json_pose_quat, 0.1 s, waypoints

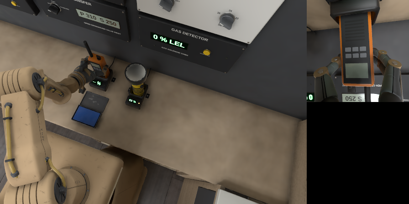R 499 149 116, 86 -7 -51, 9 100 2, 52, tips 0 -34 122, 10 32 123, -10 33 123. Camera 179 -191 824, 32 10 -94, 34 -94 2
{"arm": {"position": [0.499, 0.149, 0.116], "rotation": [0.497, 0.046, 0.867, -0.013], "gripper": 0.052, "thumb": [0.000, -0.034, 0.122], "index": [0.010, 0.032, 0.123], "middle": [-0.010, 0.033, 0.123]}}

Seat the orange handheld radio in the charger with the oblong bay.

{"arm": {"position": [0.499, 0.149, 0.102], "rotation": [0.497, 0.038, 0.867, -0.009], "gripper": 0.038, "thumb": [0.000, 0.003, 0.107], "index": [0.010, -0.001, 0.112], "middle": [-0.010, 0.001, 0.114]}}
